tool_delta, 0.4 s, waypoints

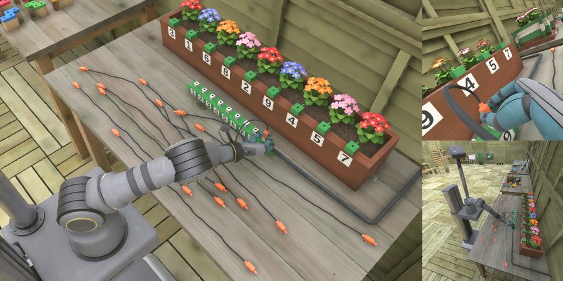R 176 966 760, 45 26 85, 88 1 -47, 7, tips 15 30 104, 17 50 107, 3 51 105. Base. Camera 1035, 0 79 61, 100 0 0

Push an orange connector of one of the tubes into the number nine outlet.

R501500499500500500505t500497500i499504500m500503500 B500500500
